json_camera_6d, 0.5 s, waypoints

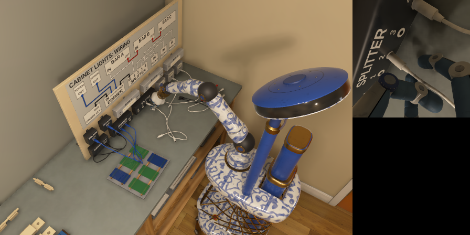R -155 -85 1813, -44 33 83, 70 71 8, 28, tips 0 28 102, 16 9 146, -16 10 147. Base. Camera 1360, 0 -65 -76
{"arm": {"position": [-0.155, -0.085, 1.813], "rotation": [0.564, -0.620, 0.545, 0.699, 0.710, 0.083], "gripper": 0.028, "thumb": [0.000, 0.028, 0.102], "index": [0.016, 0.009, 0.146], "middle": [-0.016, 0.010, 0.147]}, "base": [0.000, 0.000, 0.000]}

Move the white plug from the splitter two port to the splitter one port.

{"arm": {"position": [-0.165, -0.084, 1.812], "rotation": [0.557, -0.623, 0.549, 0.703, 0.705, 0.087], "gripper": 0.028, "thumb": [0.000, 0.029, 0.102], "index": [0.016, 0.009, 0.146], "middle": [-0.016, 0.010, 0.147]}, "base": [0.000, 0.000, 0.000]}
